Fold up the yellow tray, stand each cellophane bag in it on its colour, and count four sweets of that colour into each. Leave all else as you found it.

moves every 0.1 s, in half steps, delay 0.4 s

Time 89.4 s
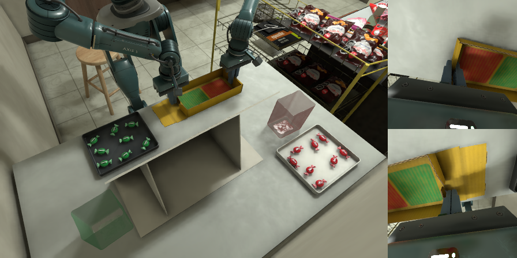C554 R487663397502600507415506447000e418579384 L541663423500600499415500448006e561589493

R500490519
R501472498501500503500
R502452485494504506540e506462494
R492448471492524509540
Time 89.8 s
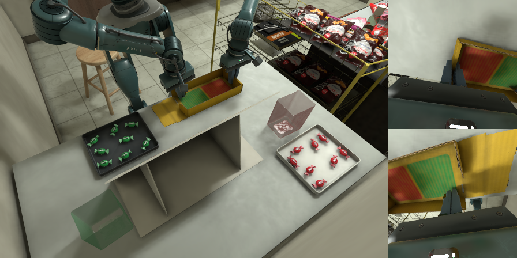C554 R492661405510598515416516448000e417581385 L541663423500600499415500448006e561589493

R474462467492548512540
R454478461493576515540
R439490461493594515540
R433496460492604512535e450484492
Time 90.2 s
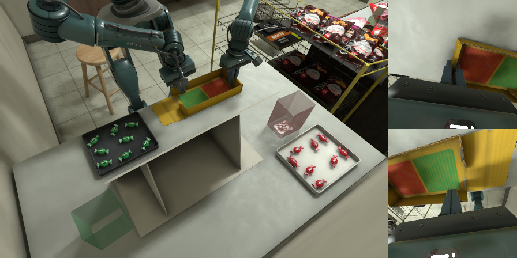C554 R492654404508599513414514451005e417575384 L541663423500600499414500449006e561589493

R433502460492606512500e445484493
R433512460495606508500e447496497
R434524463496602507500e446504499
R442528468497586505500
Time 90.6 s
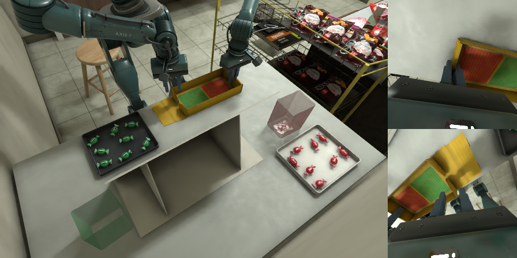C554 R481649397503600505400503504041e408571382 L541663423500600499414500449006e561589493

R458524473500566504500
R478514486501538503500
hold
R501502498
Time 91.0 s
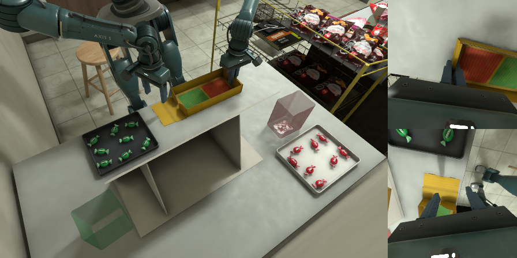C554 R467652389499600500429499571062e397571381 L541663423500600499414500449006e561589493

hold
R503506499 L502518504
R503522502500500500500 L502508504497498498500
R502540504 L501496506490498494500
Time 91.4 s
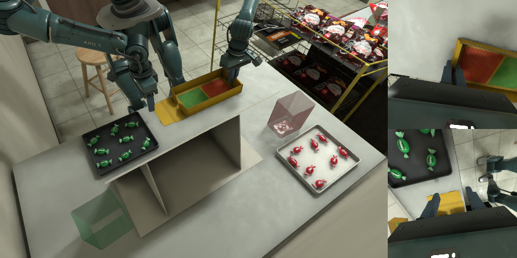C554 R463654387498600500448499585062e394572382 L541663423500600499414500449006e561589493

R500550504501502498500 L501488506481500488500
R501546506 L498486506476500485500
R504530505 L498490503483500489500
R507512504
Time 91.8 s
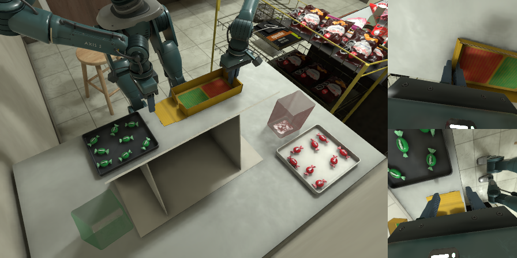C554 R463657387498600500447498585062e395574382 L541663423501600498415499448006e562589495

R507502504
R507500504 L501502498502500501500
R505498503500500500500 L502506497510500506500
R502496501 L500512496519500512500
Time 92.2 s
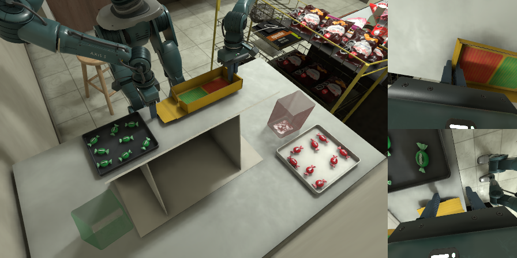C554 R464665388498600501448499586062e397578382 L540660424509598485415500448006e564588500

R502490501 L500518496520500513500
R503486502e501486498 L500520496517500511500
R507476504 L499516497
R510470506
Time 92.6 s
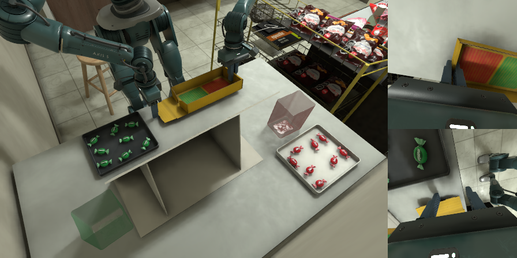C554 R464665388498600501448499586062e398578382 L541661424506599490415500448006e563588497

R516464508
R521460511
R528458515
R531462518
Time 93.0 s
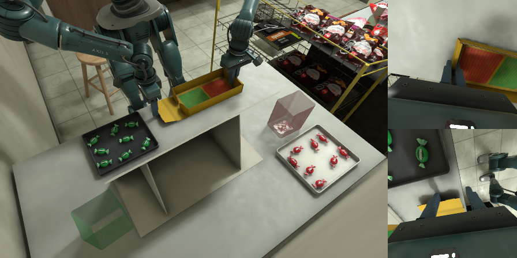C554 R465661389499600500448499586062e398575382 L541663423500600499414500448006e561589493

R535468520501500498500
R537472521
R538478522e535488501
R540484523e541490502
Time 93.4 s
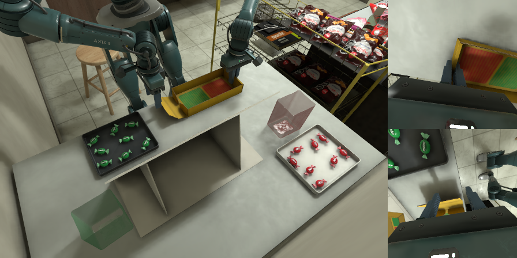C554 R470652392498600500448499586062e401572381 L541663423501600500415500448006e561589493

R535494520
R525504513
R516510508
R511514505
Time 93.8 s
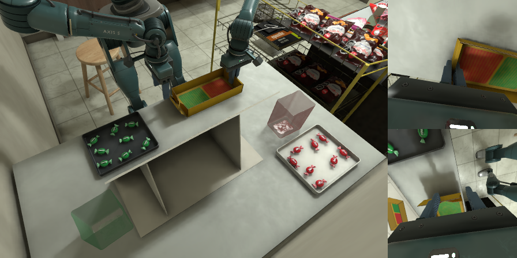C554 R477647396499600501448499586062e408570382 L541663423501600500415500448006e561589493

R506510502
R503506499
hold
hold
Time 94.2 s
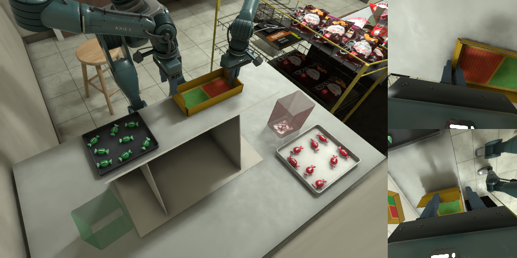C554 R482647399499600501448499586062e413571382 L541663423501600499415500448006e561589493

hold
hold
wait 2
R503500499
hold
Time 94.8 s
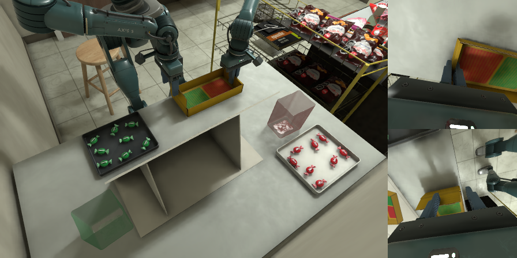C554 R482648399499600501448499586062e413571382 L541663423500600499415500448006e561589493

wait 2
R500502488498456499493
R501506479498412496500
R506510475494392491493e489494498
R514514478492390483500e481496497
R522518483492388471493e464508496
R529520488498390463500e454518497
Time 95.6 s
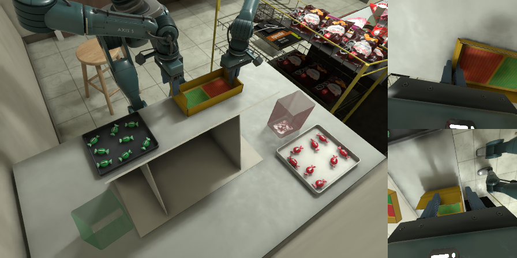C554 R482648398500600500432500573055e412571382 L541663423500600499415500448006e561589493

R529522495503402462493
R530522498508412465500
R523522501507434478493
R518520502500464496500
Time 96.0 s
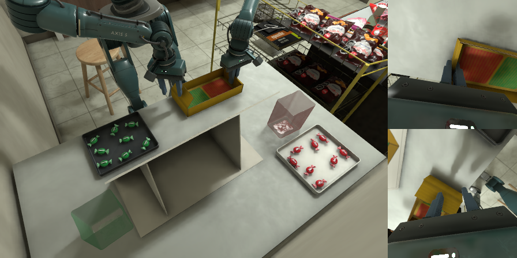C554 R486651394516599500401516504042e406572382 L541663423500600499414500448006e561589493

R510524504490486515493
R505526503482496531500
R500520500482500529500
R499510497490500515500
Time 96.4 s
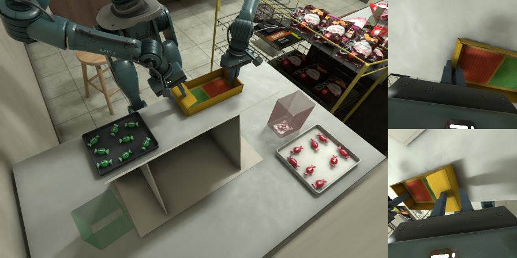C554 R491655393532593518419537454028e404578382 L541663423500600499414500448006e561589493

hold
hold
hold
R500506500499500502500
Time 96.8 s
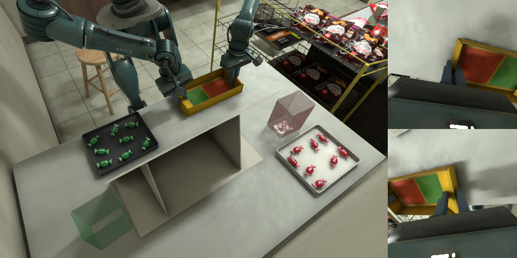C554 R492658394516598509416518449021e414577383 L541663423500600499414500448006e561589493

R500514500492500512497
R500522500486500522500e552494512
R501526498486500522500e555498514
R503524499490500515493e542504512
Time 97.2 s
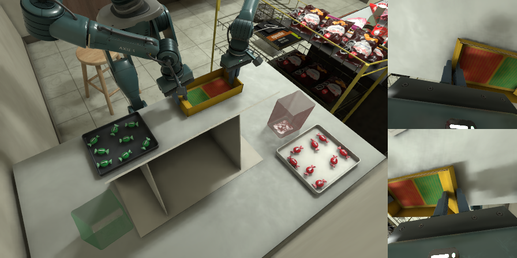C554 R492659394515598509416518448021e415577383 L541663423500600499414500448006e561589493

R500518500
R500512500501500503500
R498512499
R497510498499500502494
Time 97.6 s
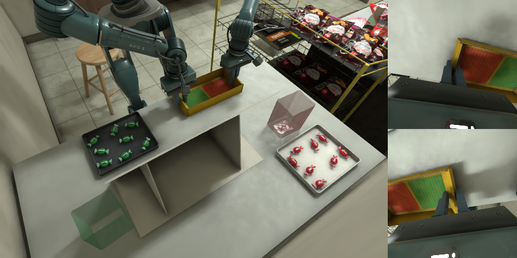C554 R492662393502600501415502448017e423576385 L541663423500600499414500448006e561589493

hold
R497510498
R497512498 L499506502
R495512497 L498502499
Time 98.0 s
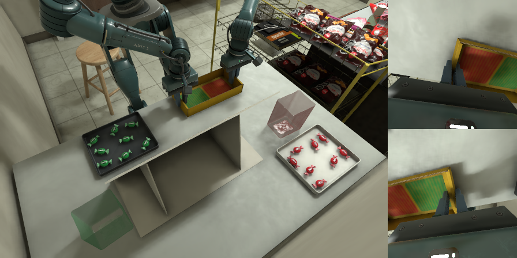C554 R492662393501600500415501448016e424576385 L541663423500600499414500448006e561589493

R488512485499500502504 L492502490
R479512473 L483502475
R467512451 L471502453
R458512435498500503504 L461502435
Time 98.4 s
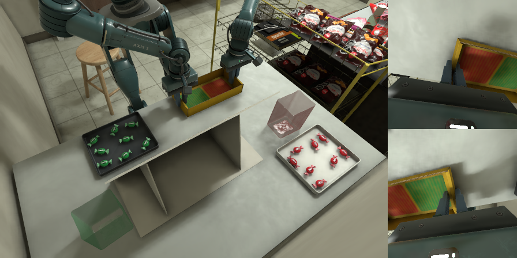C554 R492662393501600500415501448015e423576385 L541663423500600499414500448006e561589493

R453512425 L455502426
R452512427e467496493 L455502426
R459512438 L463500439
R469514456 L473502457
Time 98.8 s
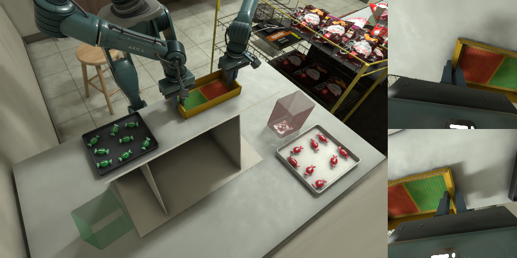C554 R488662387501600501415502448014e417576384 L537663417500600500415500448006e556590485

R482522477 L486512477
R489532491498502503504 L495524490
R493538496 L497532493
R493542496 L499536494
